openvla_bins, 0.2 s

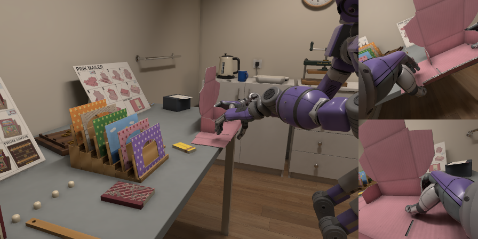R 193 -10 1259, -52 72 -46, -85 -46 25, 67, tips 28 11 124, 20 95 125, 4 91 125, -13 87 122. L 192 49 976, -15 80 58, 89 37 -27, 57, tips 15 -11 124, 21 -83 125, 4 -83 125, -13 -84 121. Base. Camera 1146, 0 -96 -27

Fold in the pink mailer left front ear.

128 128 128 128 128 128 198 128 128 128 128 128 128 128 128 128 128 128 128 129 130 139 128 129 127 152 128 128 128 128 128 128 128 128 128 128 128 128 128 128 128
